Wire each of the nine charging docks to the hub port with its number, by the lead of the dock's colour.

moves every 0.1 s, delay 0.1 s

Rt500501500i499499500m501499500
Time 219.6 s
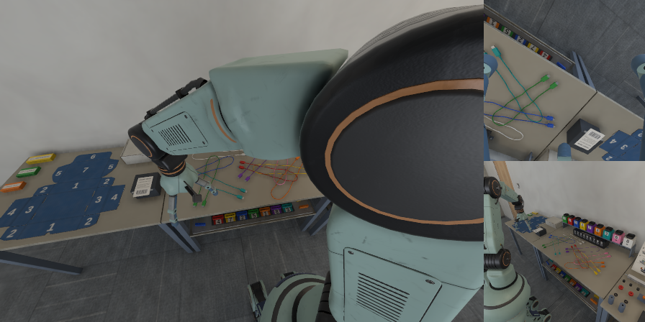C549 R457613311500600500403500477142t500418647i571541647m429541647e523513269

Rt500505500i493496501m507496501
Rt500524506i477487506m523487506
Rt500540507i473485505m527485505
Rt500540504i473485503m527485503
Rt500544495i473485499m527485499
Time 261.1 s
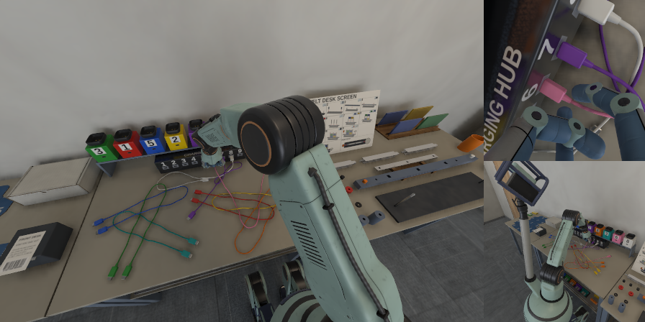C549 R466645376495594534515534407027t500528602i515509646m485509647e514538297

R509476461
R509483461
R508489467
R505494480
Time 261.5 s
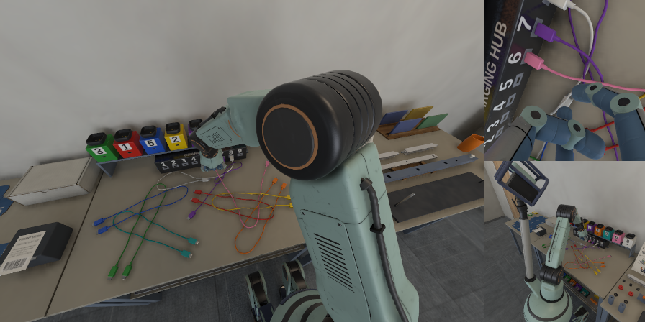C549 R469634361494594535514535407026t500528602i515509646m485509647e520526286

hold
hold
hold
hold
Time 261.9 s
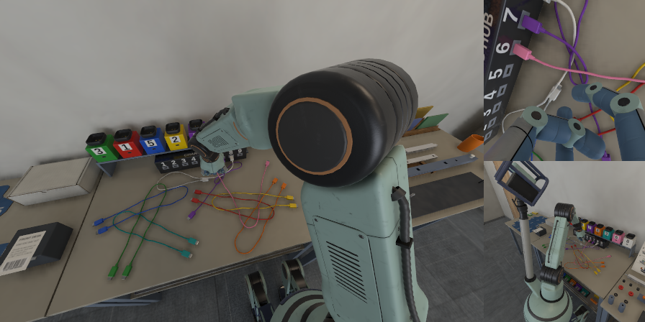C549 R470633355495594534514535407027t500528602i515509646m485509647e521523282

B499504500
B499510500
B499517500
B498523500
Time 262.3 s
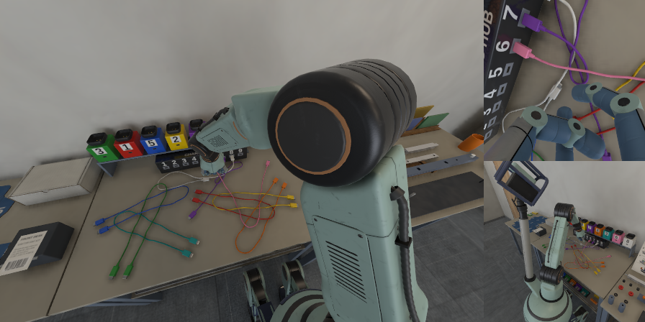C549 R470633355494594534514534407026t500528602i515509646m485509647e521523282

B498528500
R499500499 B498531500
B498534500
B497534500
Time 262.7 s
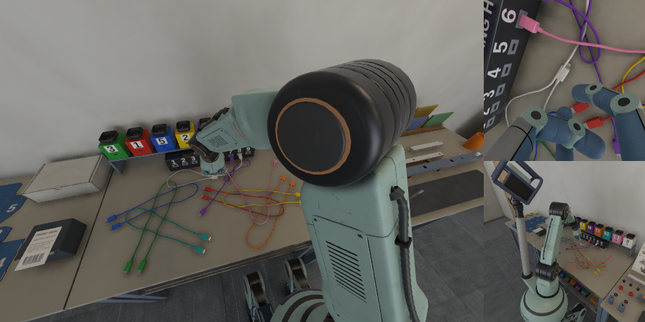C549 R470633355495594534514534407027t500528602i515509646m485509647e519523282

B497533500
B497530500
B498526500
B499522500
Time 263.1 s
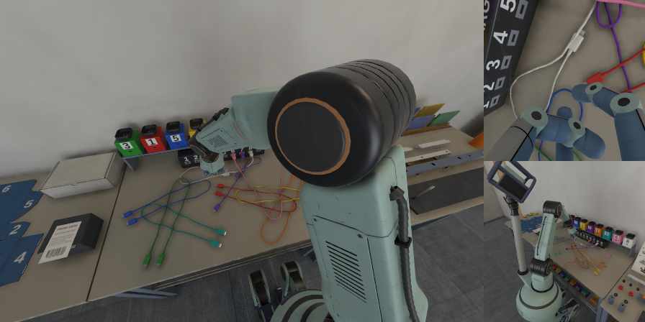C549 R470633355495594534515535407026t500528602i515509646m485509647e522523283

B499516500
B499508500
hold
hold
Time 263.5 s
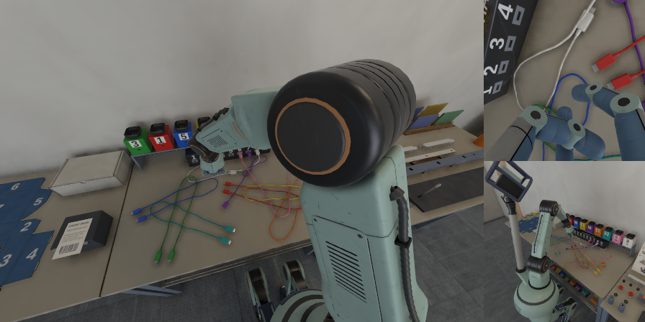C549 R470633355495594534515534407027t500528602i515509646m485509647e522523283

hold
hold
hold
hold
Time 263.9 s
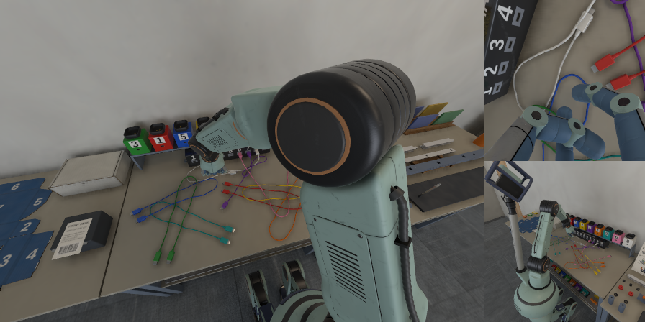C549 R470633355495594534514534407026t500528602i515509646m485509647e521523283

R521500507
R542501514
R556501519
R559501520500502500500
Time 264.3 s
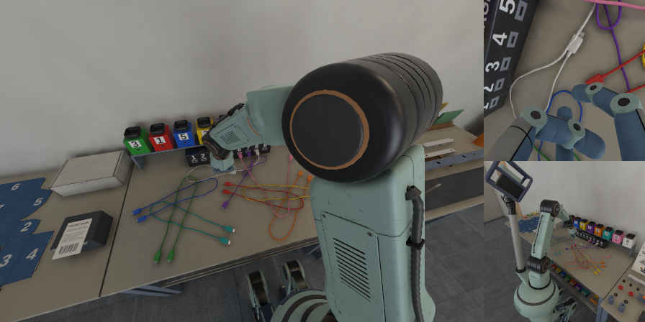C549 R482633359494594534515534407026t500528602i515509646m485509647e525522283

R553502518500512500500
R542501514500523500500
R530501510500533499500
R523501508501540499500
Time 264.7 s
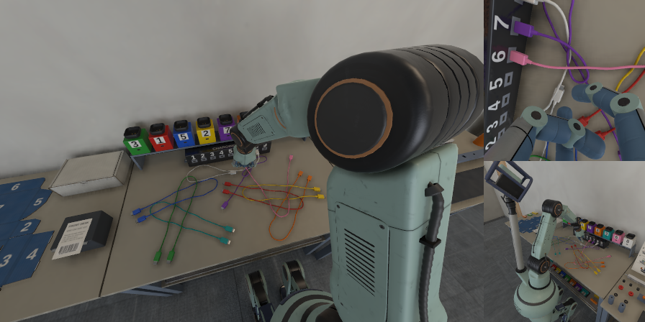C549 R503634366502594534492534406026t500528602i515509646m485509647e532521284

R518501507501543499500
R516501506500544499500
R515501506500544499500
R515501505501544499500
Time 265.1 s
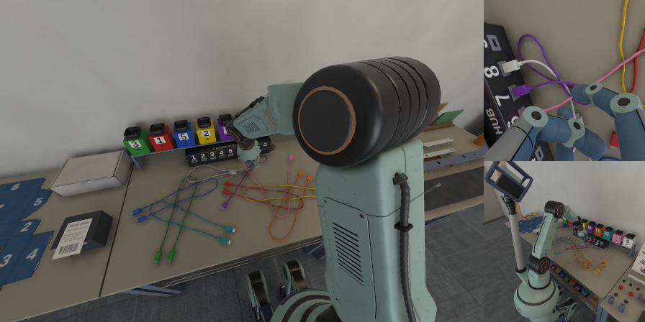C549 R512634369522594526438534429026t500528602i515509646m485509647e530524288

R514501505501544499500
R514500505500544499500
R513500505500544499500
R513501505500543499500
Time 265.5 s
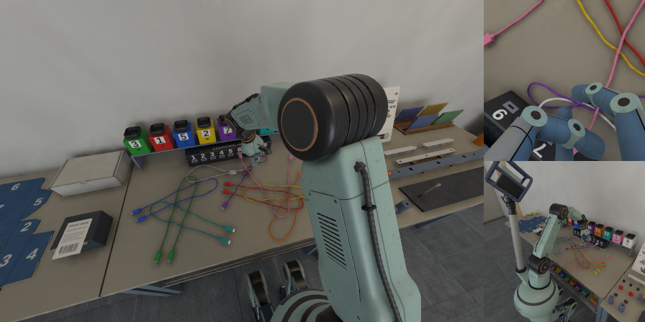C549 R519634370535593507408536483026t500528602i515509646m485509647e527531296

R513501505500543499500
R512501505500543499500
R512501505500543500500
R513501504500544500500
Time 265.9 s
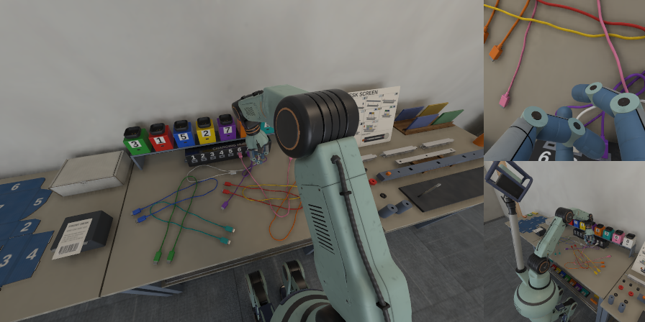C549 R524634371533593484417537542026t500528602i515509646m485509647e528540305

R513501504500543500500
R512501505500543500500
R512501504499544500500
R513501504499544500500
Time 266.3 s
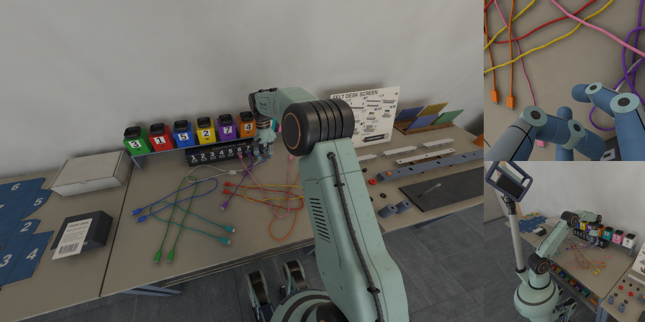C549 R529635373516593467460537584026t500528602i515509646m485509647e534547313

R513501504500543500500
R512501504500543500500
R512501504499544500500
R513501504499543500500
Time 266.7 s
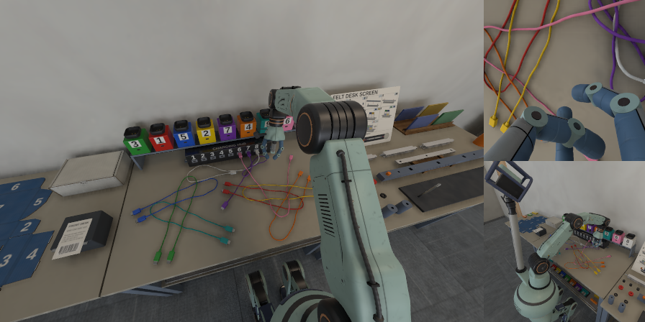C549 R533635374492593463520538590026t500528602i515509646m485509647e542550315

R513501503500543500500
R512501504500543500500
R512500504500543500500
R513501504500543500500
